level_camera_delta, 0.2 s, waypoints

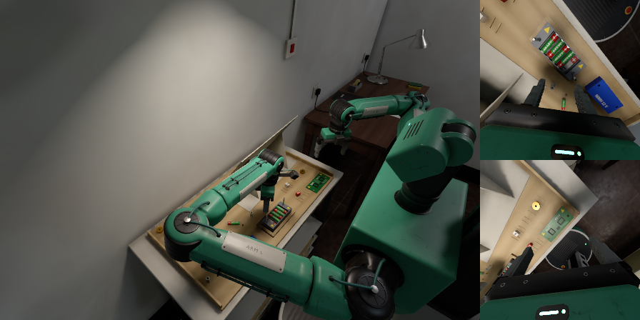R 384 686 839, -1 100 0, 99 1 15, 110. L 95 752 622, 0 100 0, -13 0 -99, 57. Camera 882, -1 65 76, 100 1 0

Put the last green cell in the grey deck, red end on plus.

R500500500 L470497494500542500500
